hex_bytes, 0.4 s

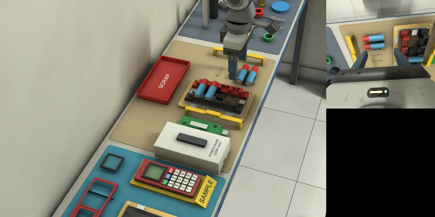R 138 844 1012, 1 100 -1, -40 0 -92, 75. Camera 896, -5 70 71, 100 7 0

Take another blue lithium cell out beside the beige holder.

688B8C797800800800521
